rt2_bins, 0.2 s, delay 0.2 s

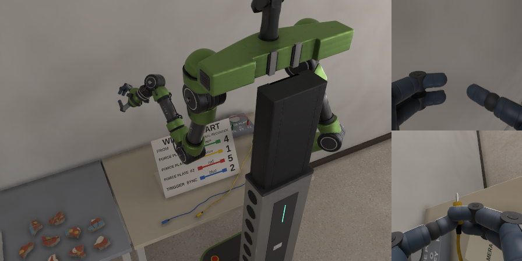R 336 -313 144, 42 -74 -53, -79 -1 -61, 0, tips 0 -7 128, 12 -1 127, -12 12 132. L 622 388 432, 83 43 -35, -55 55 -63, 22, tips 0 20 129, 12 -19 131, -12 -19 130. Base. Camera -890 757 1487, 68 -35 -65, -48 -88 -3

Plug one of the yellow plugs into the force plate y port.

0 152 141 130 147 118 145 255 128 128 128 128 128 128 128 127 127 128 128 128 128 128 128 210 128 128 128 128 128 128 128 128 128 128 128 128
